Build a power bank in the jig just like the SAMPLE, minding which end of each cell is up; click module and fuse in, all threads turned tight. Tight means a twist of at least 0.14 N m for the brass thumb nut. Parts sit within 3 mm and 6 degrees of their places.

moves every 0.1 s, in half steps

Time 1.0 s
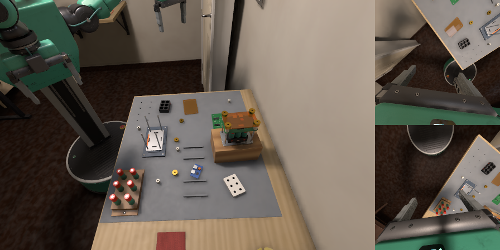C548 R400576357499600500574501567110e322534308 L479570454500600500426500433110e447529540

R497498500 L496498501
B502498503
B508493510
B516487519
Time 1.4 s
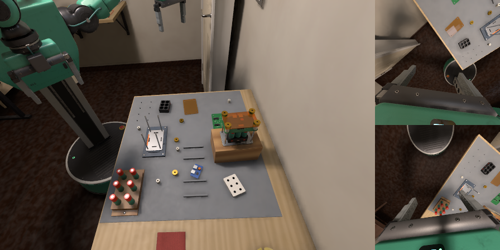C548 R402575356499600500573501569110e324534306 L479570455500600499427499431110e445529540

B524480528
B532474537
B539470545
B544466551
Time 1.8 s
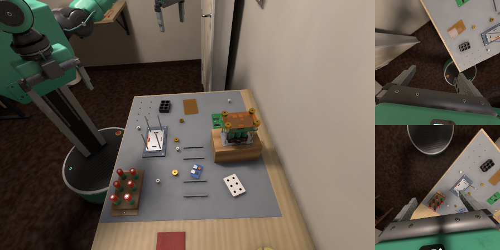C548 R414576347499600500564501577110e341534290 L479570454500600500436500423110e436529536

B548463556
B551461560
B553460562
B553460562
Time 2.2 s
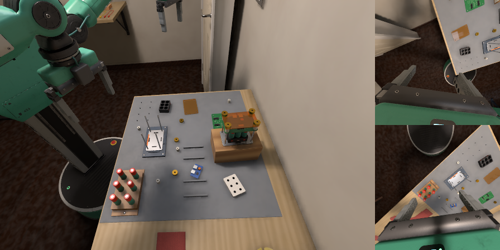C548 R435576338499600500549501587110e373534270 L479570456500600500452500413110e422529528

B552461560
B549462557
B545465553
L496496501 B540469547
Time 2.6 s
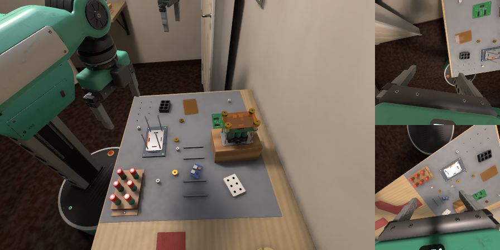C548 R453576334499600500535501594110e407534255 L479571457500600500465500406110e410530519

B534473540
R496498501 B527478532
B519485523
B510492513
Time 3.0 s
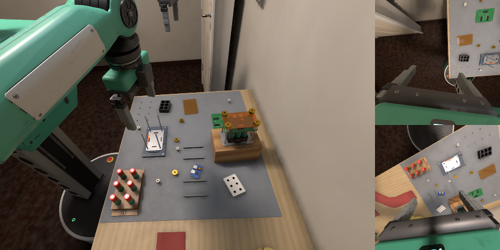C548 R466576333499600500525501597110e427533250 L479570457500600500475500403110e403530512

hold
hold
hold
hold
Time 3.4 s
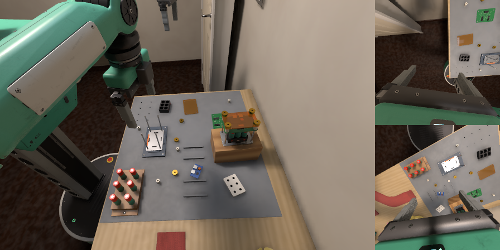C548 R466576334499600499524501597110e429533250 L478570459500600499476499403110e403529512

hold
hold
hold
hold
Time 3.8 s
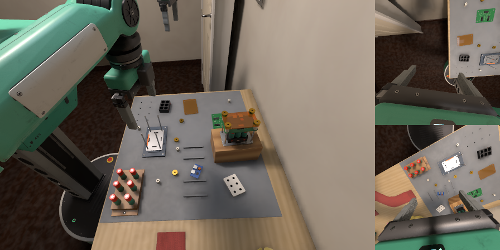C548 R466576333499600499524501597110e429534249 L478570458500600500476500403110e403529512

hold
hold
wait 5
L496500501
L494504502498502501500
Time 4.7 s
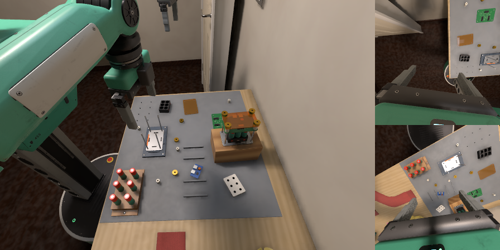C548 R466576333499600499524501597110e429534249 L478571458500600499476499403110e403529512

L491508505497502500500e495508504
L489510506497502500500e491508505
L488512504497504500500e492512506
L488516504496506501500e494518508
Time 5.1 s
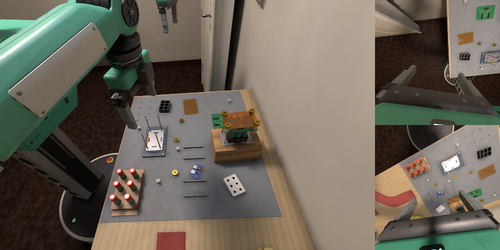C548 R466576333499600499524501597110e429534249 L476574460500600497473497404110e401533513

L488520504496506501500e492522509
L487524503496506501500e490524510
L486526501493508501500e493532511
L485526497493512501500
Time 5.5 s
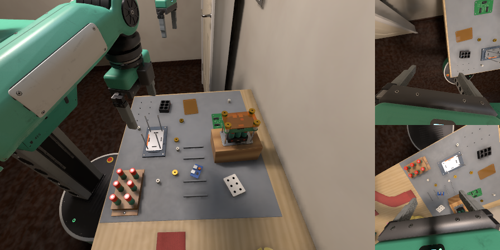C548 R466576333499600499524501597110e429534249 L474580460499600492467492406110e399539516

L485530491493514501500
L487532487493514501500e502542509
L488534482493516501500e506546508
L488534476492518499500e514552504
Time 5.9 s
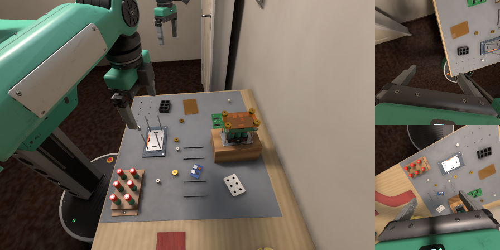C548 R466576333499600499524501597110e429534249 L472587457497599486456486411110e398547518

L489534470492520499500e514550504
L490532462492524499500e520548502
L490530456492526499500e530550499
L492528452493526498500e533546496
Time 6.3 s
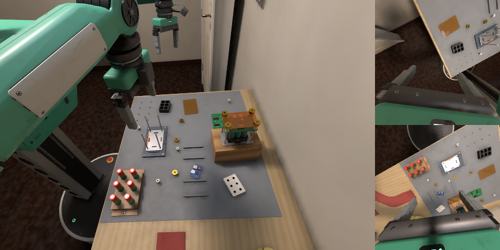C548 R466576333499600499524501597110e429534249 L471594449495598480441481422110e402557518

L492524449495528497500
L491522445495530497500
Re501504502 L492518442495530497500e543530486
L492516442496532495500e545522486
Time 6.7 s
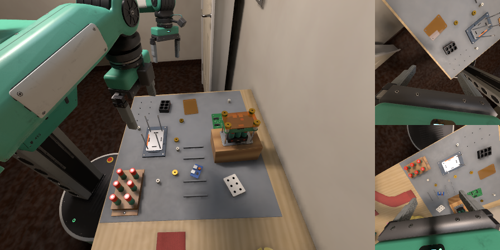C548 R466576333499600499524501597110e429534249 L470599439493597479427480435110e409564516

L491512438498536494500e550518482
Re500500500 L489510442501534494500e549510481
L488508448502532493500e548504479
L488504450502532493500e546496481
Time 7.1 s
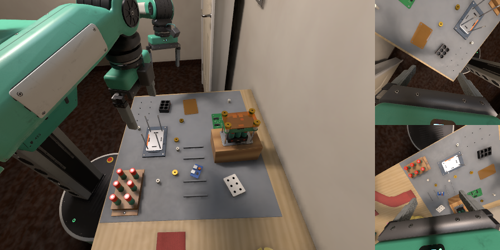C548 R466576333499600499524501597110e429534249 L468602425492598481410485459110e420566512

L488502453502530493500e543490480
L487500459504530492500e540488480
L488500463505528493500e539484478
Re501496502 L488498469506526495500e536480478
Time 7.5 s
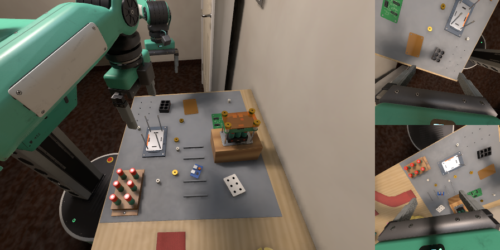C548 R466576333499600499524501597110e429533249 L466602418494599486403490478110e428563508

L489498473508524494500e532478479
L490498478508524494500e529476479
L489496480508522494500e526478481
L490496485508518494500e520478486
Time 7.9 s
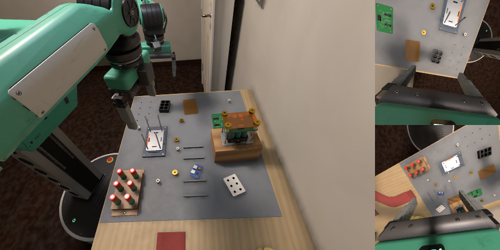C548 R466576333499600499524501597110e429533249 L464602412497600494400496497110e434558504

L493496488506514495500e517476486
L492496491505514496500e514478486
L492498494506512498500e512482490
L493498495506510498500e511484491
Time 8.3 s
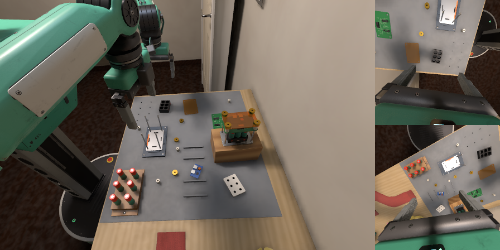C548 R466576333499600499524501597110e429533250 L463602411499600498400499506110e437554501

L496496495503506497500
L496496495503504497500
hold
hold
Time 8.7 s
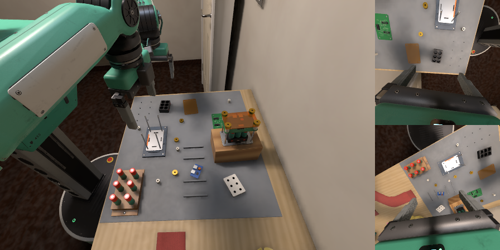C548 R466576333499600499524501597110e429533250 L462602410500600500400500509110e438552500

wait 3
L496496498
hold
L496498498
hold
hold
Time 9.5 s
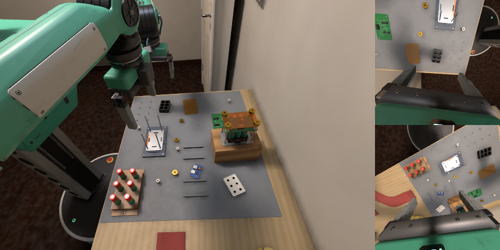C548 R466576333499600499524501597110e429533250 L462602410500600500400500509110e438552500

R485490491500506500460 L498496501500500500460
R472486481500512500460 L498500504500500500460
R452510469502520499460 L497536505499500498460
R437544461502526499460 L497578505
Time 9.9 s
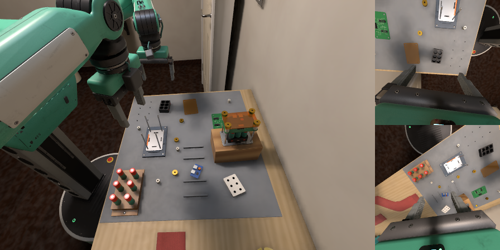C548 R459577328500600500536500593057e425533245 L462608411500600499400500509105e437554501

R438568462500528500462 L498596504e498524504
R448580468500528500500 L500596503502502499466
R459588474502528499500 L500590503
R467594478502528499500 L497582500499500498500
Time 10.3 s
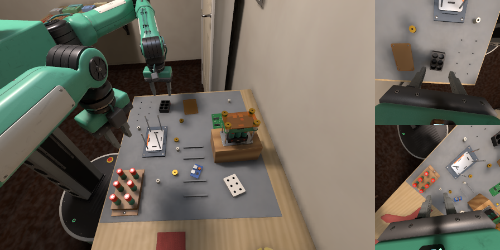C548 R448596322500600500555500584031e420541234 L463629412500600500400500510060e438560501

R473596483500528500500e494542479 L497560500
R480596488500528500500e497540484 L497536500
R487592493500526497500 L497514500
R491586495500522497500
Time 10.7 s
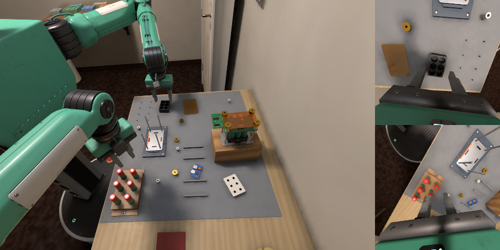C548 R445617320501600500571499571031e419550231 L462636412501600499400501510060e438562501

R495564497500514500500
R496538498500506500500
R497516500
hold
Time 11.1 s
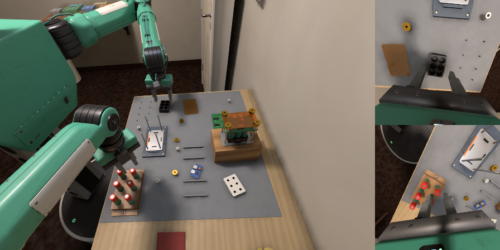C548 R444625320501600500574499567031e420556231 L462636412501600499400501510060e438562501

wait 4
R497496497
hold
hold
hold
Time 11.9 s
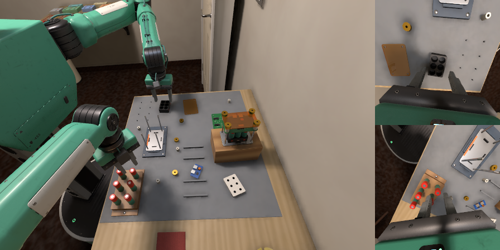C548 R444624319501600500574499567031e420556231 L462636412501600499400501510060e438562501

L500516500
L503532500
L502530499
L499518498
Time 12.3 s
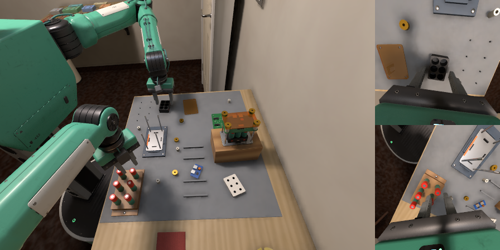C548 R444624319501600500574499567031e420556231 L463641412501600499400501510060e439564500

L497506500
L497500500
hold
L499498498502500499460
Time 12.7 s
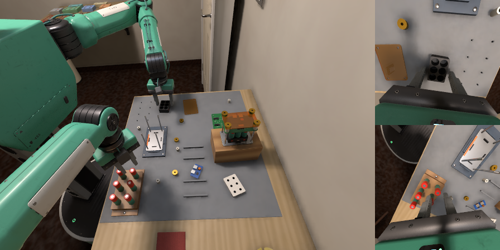C548 R444624319501600500574499567031e420556231 L463642412501600499400501510060e439564500

L499498498503500500460
L497498500500500500460
L497500500500500500490
L497498500500500500490
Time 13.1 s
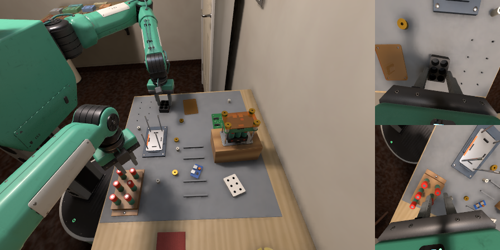C548 R444624319501600500574499567031e420556231 L463642412501600500400501510046e440565500

L499498498500500500490
hold
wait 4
L497476497
L497452493
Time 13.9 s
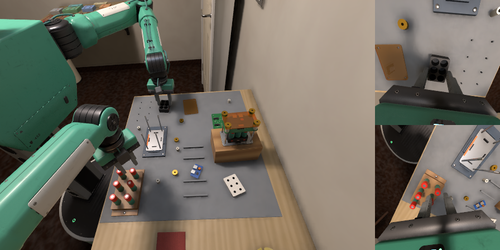C548 R444624319501600500574499567031e420556231 L463642412500600500400500510045e440564500

L495428478500498500500
L494412461500494500500
L491414438500494500500e549462455
L488426422500494500500e563458438
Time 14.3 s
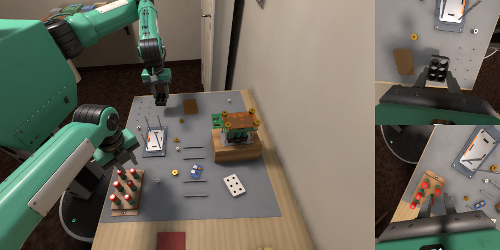C548 R444624320501600500574499567031e420556231 L462624404501600500400501506045e445558495

L488440409500494500500e570464428
L486452403500494500500e573470412
L485462399499494498500e570474402
L485472396497494500500e563476397
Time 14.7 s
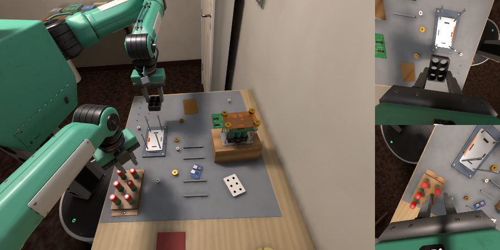C548 R445624319501600500574499567031e420556231 L459613384501600500400501502045e460550476

L484488395497496500500e557480392
L485504402499496498500
L489542432499496498500
L493580467
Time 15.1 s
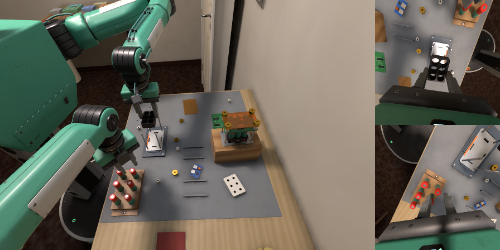C548 R444624319501600500574499567031e420556231 L457613365502600500400502499045e471549455

L497596493
L498592501
L498570504500500500500e504536492
L497542503
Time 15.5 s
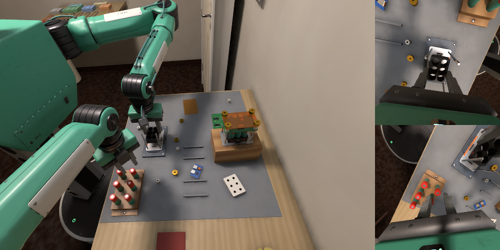C548 R444624319501600500574499567031e420556231 L456634362501600499400501498045e473560452

L498518501
hold
hold
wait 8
L498500501
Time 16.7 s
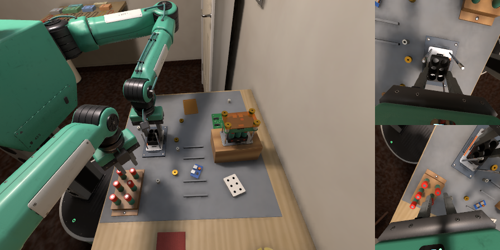C548 R444624319501600500574499567031e420556231 L456637362501600499400501498045e473561452

L498504501501502502500
L498506501
L498508501
L498510501
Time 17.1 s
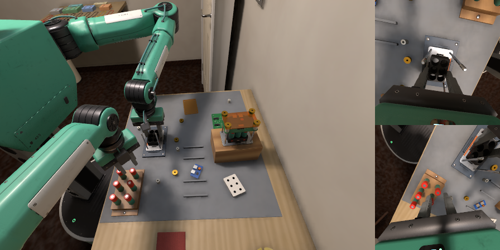C548 R444624319501600500574499567031e420556231 L456638362500600500400500499045e473562452

L500510500
hold
hold
hold
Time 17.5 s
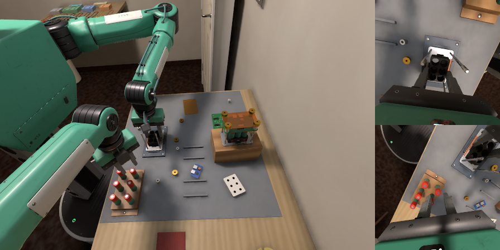C548 R444624319501600500574499567031e420556231 L457639362501600500400501499045e473563451

R498512501500502503500 L497502500500500500510
R497526503 L497496500500500500509
R497534503500500503500 L498484501
R497532503 L500468500
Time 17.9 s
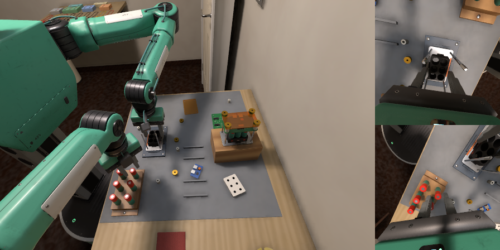C548 R444630320499600500574501567031e421559232 L457637363501600500400501499054e473562452

R497524503 L497444500
R497514500 L497426500
L497424500
R499500498500500500469 L497434500e495460504
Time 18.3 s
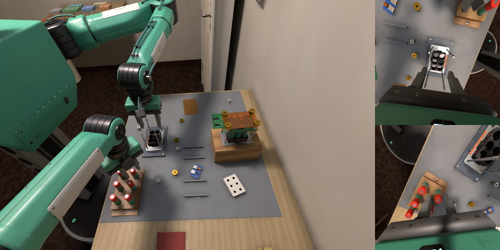C548 R444633320499600500574501567031e421562232 L456622362501600500400501499054e472555453

L497454500
L500472500
L500486500
hold
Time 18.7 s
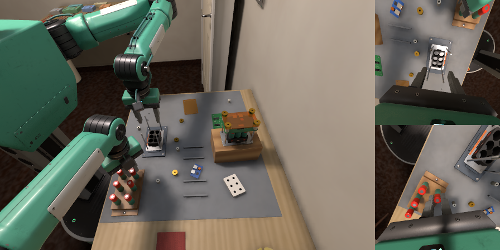C548 R444633320499600500574501567017e421562232 L456617362501600500400501499054e472550453

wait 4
L498500501
hold
hold
hold
R498478501e500480500 L497488497490500500477
R498456501503500497500 L498478494478498505500
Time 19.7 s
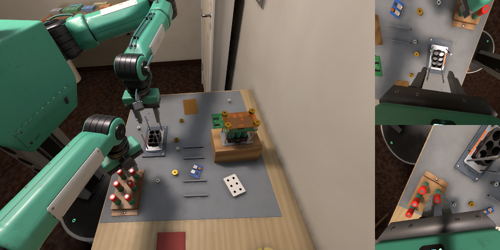C548 R444632320499600500574501567017e421560232 L457616362500600497400500499054e471551455

R501442507519500495500 L499464493464500509500
R505436509536500491500 L504454489453500512500
R509432508550500488500 L511450486449500513500
R515434506555500486500 L519450485447500514500
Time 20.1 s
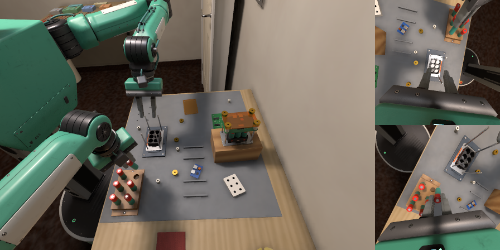C548 R446618322505597524574480565017e410559222 L458607360492594466400491500031e464556472

R525436505557500485500 L526454487447500514500
R531436506557500485500 L531458488446500513500
R537440504557498485500 L537462485446500513500e464544545
R542444502557498485500 L541466484447498514500e471544531
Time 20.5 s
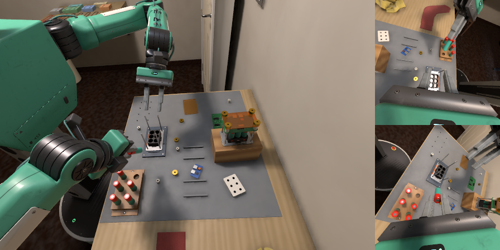C548 R452604323515577562569447549017e394568211 L465598357483571432402482506031e455566485

R550448501557500485500 L541472484449498513500
R555454501557500485500 L543476483448500512500
R558462502557500485500 L545478482446500513500
R561466505557500485500 L542482479447500514500
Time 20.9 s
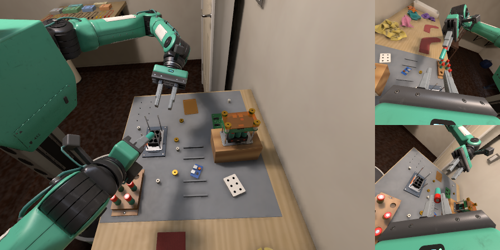C548 R464594323522542588562424521017e387581210 L475592353477537410404476514031e450579488

R559472512555500486500 L535486474450500512500
R552480517551500487500 L526488469455500511500e497604458
R534488519541502490500e514584540 L511490473466500509500e494592461
R517492517526502494500e508556529 L500494482478500505500e492564471
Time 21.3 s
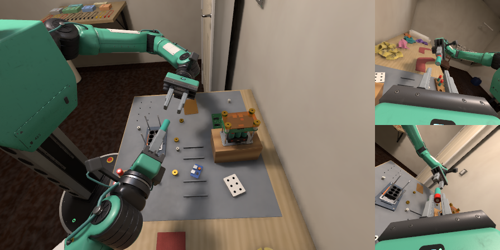C548 R476589326524506597554417491017e389601217 L482589348475505403406474523031e449599482

R503494513512500496500 L495494491488500502500
L495498497
hold
hold
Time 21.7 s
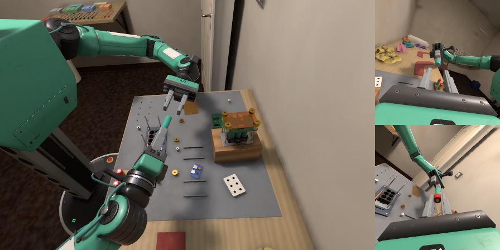C548 R477589327525500597553416487017e389605219 L481589347475500403406474524031e448603480

hold
R497498500 L497498500
hold
R497498503
hold
hold
R497498500
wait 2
